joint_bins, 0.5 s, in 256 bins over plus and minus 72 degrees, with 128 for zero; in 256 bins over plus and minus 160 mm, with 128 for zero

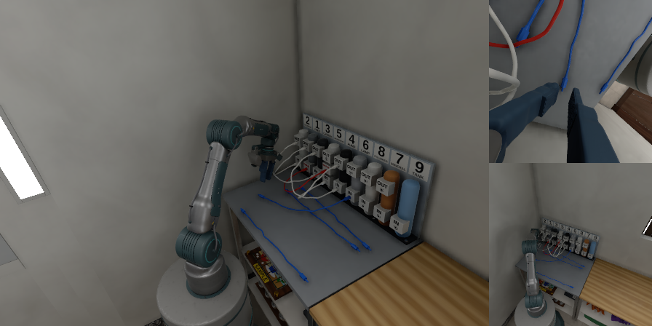R joints -34 34 83 5 80 -75, 466 320 108, -30 -9 -95, -91 -29 31, 21. Torso joints 38. Base. Camera -55 -765 867, 33 82 -48, 89 -43 -13

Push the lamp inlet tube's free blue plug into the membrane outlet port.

128 131 131 128 122 127 60 128 128 128 128
